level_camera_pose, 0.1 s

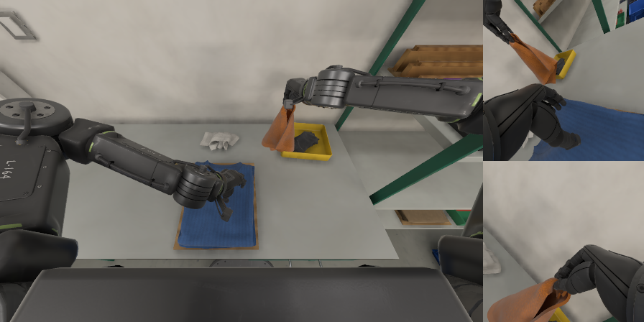R 149 321 462, -6 94 34, -16 -34 93, 1, tips 12 30 106, 18 42 106, 4 44 107, -10 39 103, -23 40 91. L -23 471 213, 0 100 0, -64 0 -77, 55, tips 13 -6 105, 18 -73 106, 3 -73 105, -11 -74 102, -23 -75 92. Base. Head 0 54. Camera 807, 0 82 58, 100 0 0
R537580365494594534484466593001t500500500i500500500m500500500r500500500l500500500 L494618303500600500436500423055t500500500i500500500m500500500r500500500l500500500 B500500500 E500500

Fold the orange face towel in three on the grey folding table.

R537573366494594534484466593000t506539478i497479489m500486492 L494611303500600500436500423055t500501500
